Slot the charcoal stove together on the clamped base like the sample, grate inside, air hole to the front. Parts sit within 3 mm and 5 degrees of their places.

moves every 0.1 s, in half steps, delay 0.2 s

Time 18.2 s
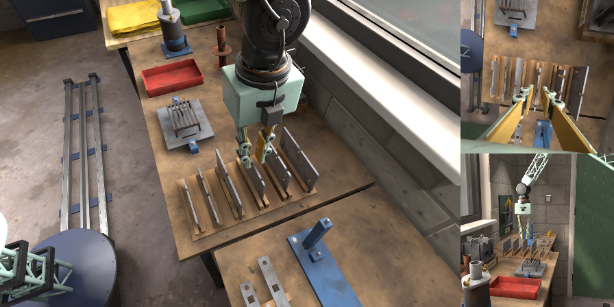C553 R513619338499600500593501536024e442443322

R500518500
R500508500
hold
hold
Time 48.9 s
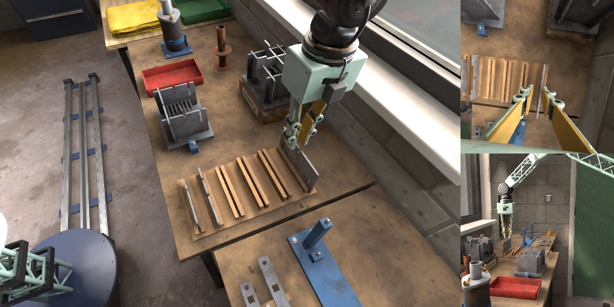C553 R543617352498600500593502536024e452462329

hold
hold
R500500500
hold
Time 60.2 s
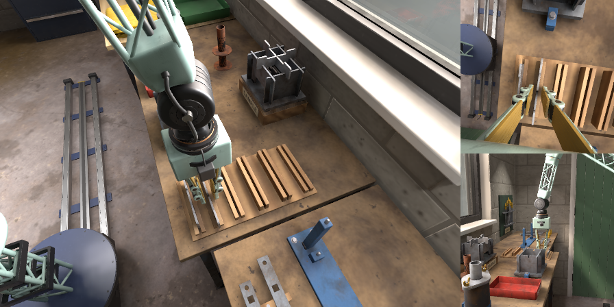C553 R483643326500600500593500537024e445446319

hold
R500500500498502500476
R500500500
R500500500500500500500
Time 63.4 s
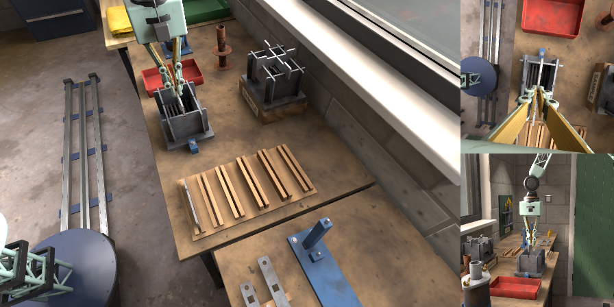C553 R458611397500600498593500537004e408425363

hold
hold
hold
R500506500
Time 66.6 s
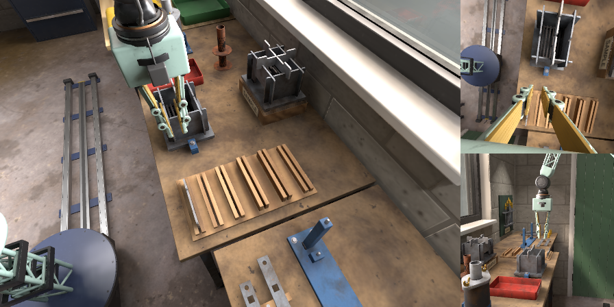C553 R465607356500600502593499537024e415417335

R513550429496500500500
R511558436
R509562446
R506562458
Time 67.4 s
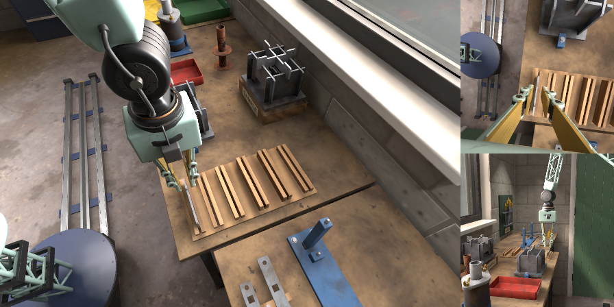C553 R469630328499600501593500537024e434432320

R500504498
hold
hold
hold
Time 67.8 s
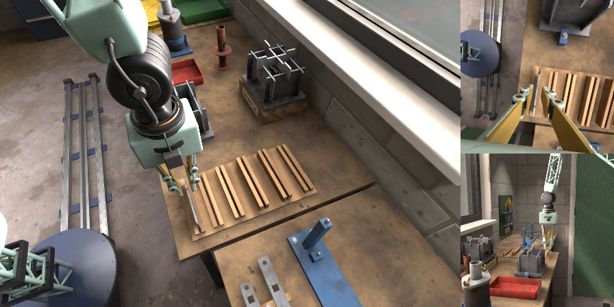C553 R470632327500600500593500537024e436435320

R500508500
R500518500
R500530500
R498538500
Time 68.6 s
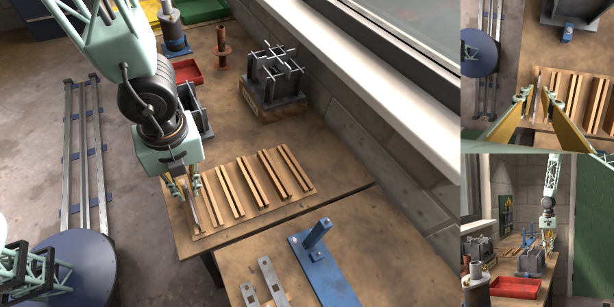C553 R470641327500600500593500537024e441441321

R500508500
hold
hold
R500500500500500500476
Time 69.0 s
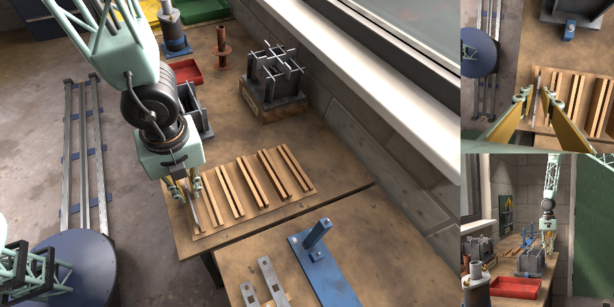C553 R470643327500600500593500537024e443444321

hold
hold
hold
hold
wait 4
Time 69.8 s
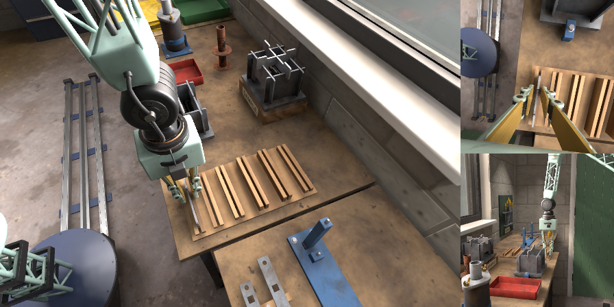C553 R469643327500600500593500537016e443444321

hold
R500494500
R500482500
R500460500
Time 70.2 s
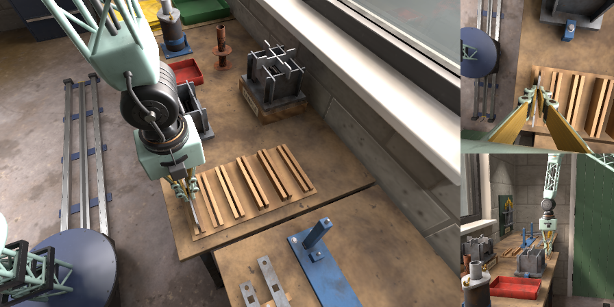C553 R469643327500600500593500537004e443444321

R500438500
R498420502498506500500
R500412506498518502500
R499414514500528502500
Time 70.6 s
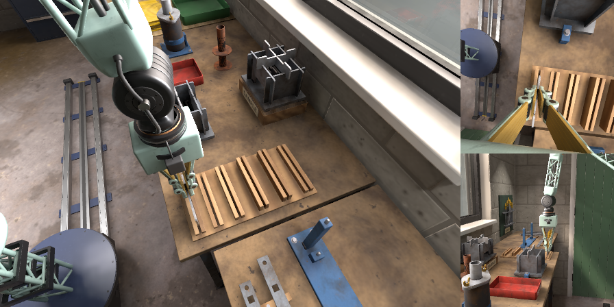C553 R469635327500600500593500537004e438437320

R499424520500534502500
R499436528500538502500
R498444538500538502500
R496450548500536500500
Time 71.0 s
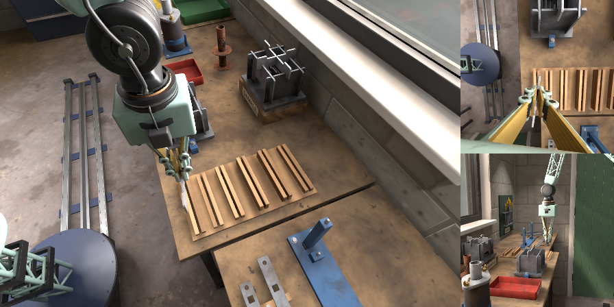C553 R469617330500600500598500518004e426423320

R493460556500536500500
R495470564500538500500
R495482568502538500500
R495490570502536500500
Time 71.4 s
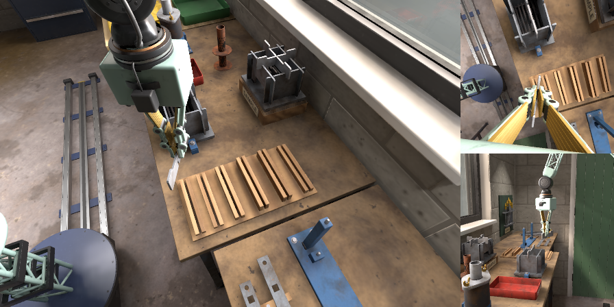C553 R468607338500600499600500493004e417416325

R493496568502536500500
R495498570502538500500
R495498570502538500500
R493500570502538500500
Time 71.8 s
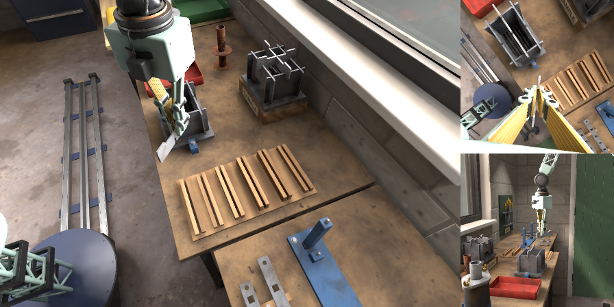C553 R467604354500600499592500461004e414416334

R493500570502536500500
R495500570504536500500
R495500570504538500500
R495498572502538500500
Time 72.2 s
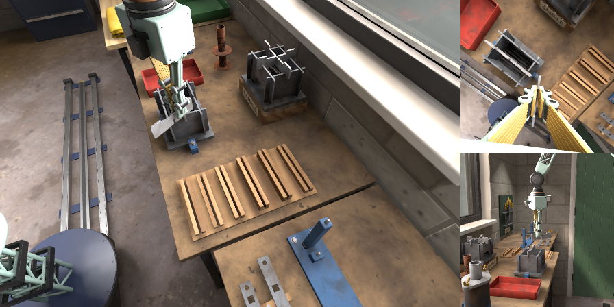C553 R466604370500600499577500436004e412418344

R493498570502536500500
R495500572502536498500
R493504574502534500500
R493508566502526500500
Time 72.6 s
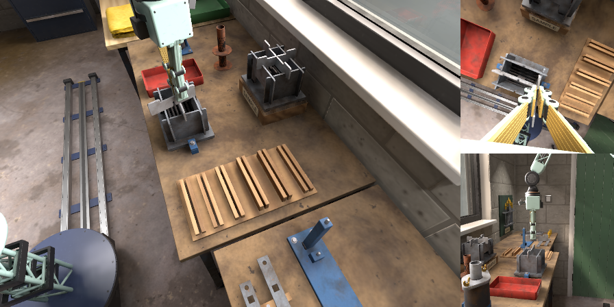C553 R464604385499600499556500417004e409420353

R496516552502516500500
R498518534
R499516514
R500508502
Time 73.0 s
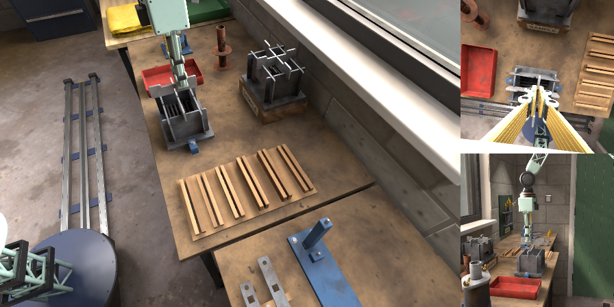C553 R463606400500600499538499407004e408424362

hold
hold
R500508498500500500500
R500520498
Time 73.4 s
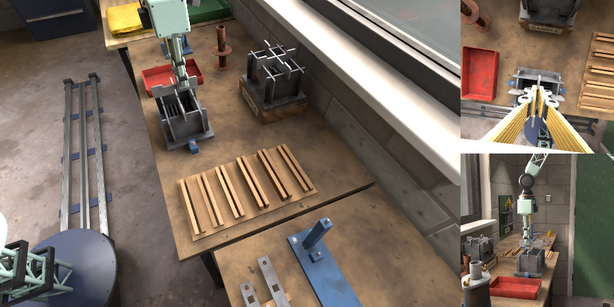C553 R463608402500600500537500407004e409426363

R500528498502500500500
R500528500
R500524500
R500518500
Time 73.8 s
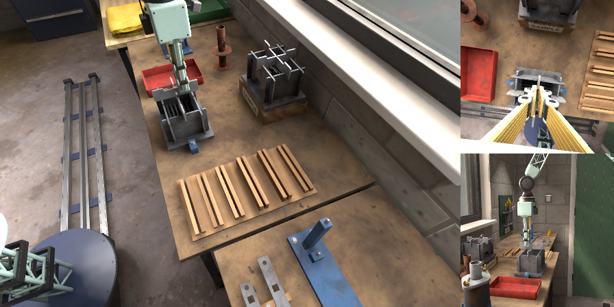C553 R463612401500600501537501407004e411428364

R500514500
R500516500
R500516500
R500510500
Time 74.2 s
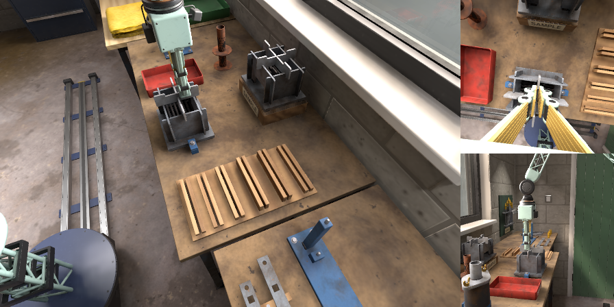C553 R463616401500600501537501407004e413431365

hold
R500500500
hold
hold
R500500500500500500518
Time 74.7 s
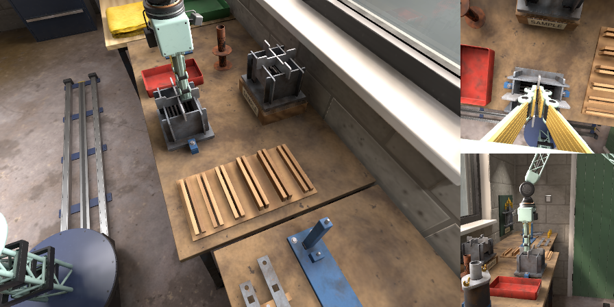C553 R463619401500600501537501407004e414432366

R500498500
R500488500
R500476500
R500456500
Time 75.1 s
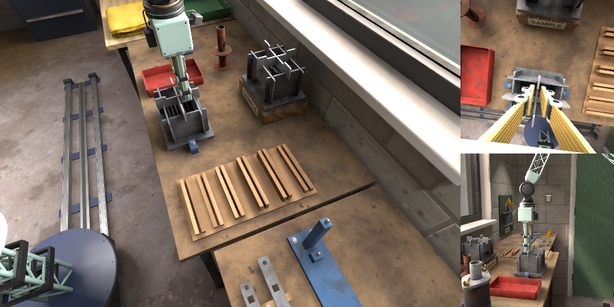C553 R463618401500600501537501407023e414432366

R500440500
R496432498
R490438496
R480442493
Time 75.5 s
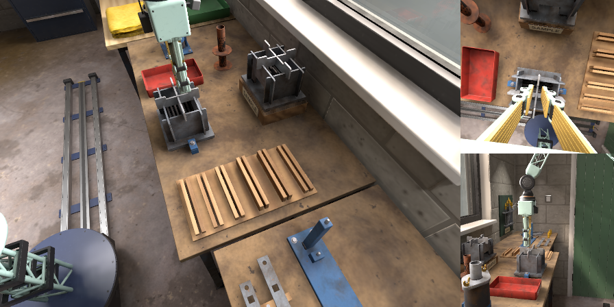C553 R463608401500600502537501407024e410426363

R469442489
R459444484
R457452482
R461462484
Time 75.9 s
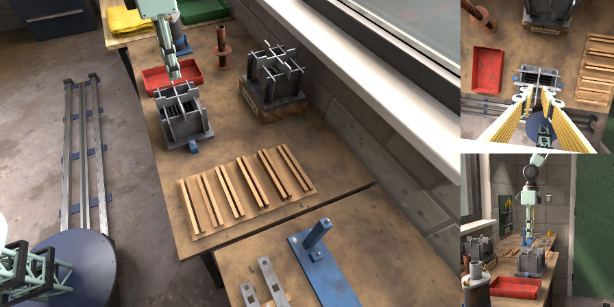C553 R457595399501600502537501407024e401416358

R469472489
R480484493
R490492498
R496498498
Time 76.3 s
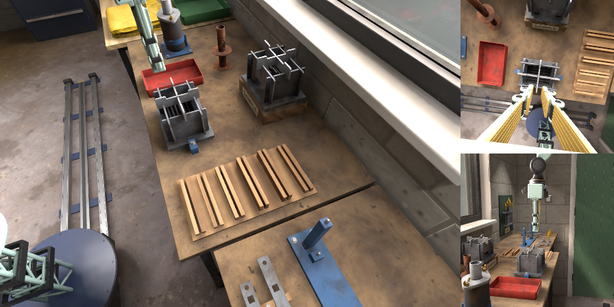C553 R450587396501600502537501407024e393408353

hold
hold
hold
hold
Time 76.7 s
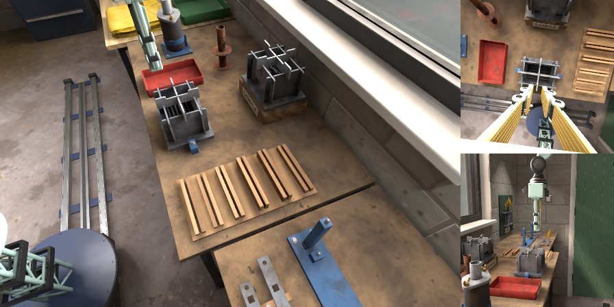C553 R449586396500600501537501407024e392407353

hold
hold
hold
hold
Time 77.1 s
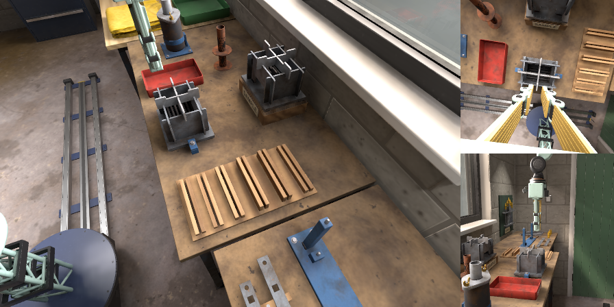C553 R449586396500600501537501407024e392407353

hold
hold
hold
hold
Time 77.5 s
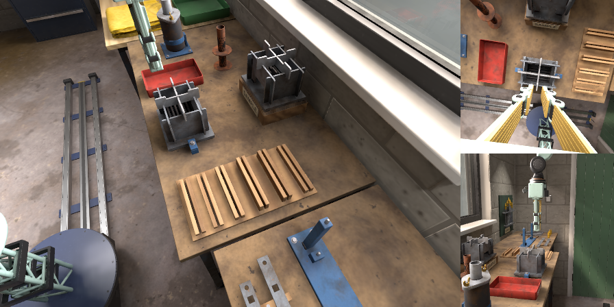C553 R449586396500600501537501407024e392407353

done
